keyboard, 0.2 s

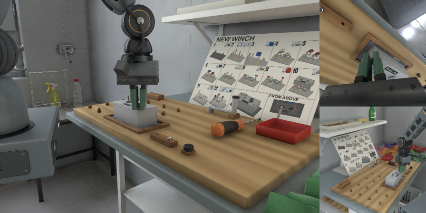R -51 132 574, 0 100 0, -100 0 5, 8. Camera 219, 0 24 97, 100 0 0

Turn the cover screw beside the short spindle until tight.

> a5 w2 e24 x7
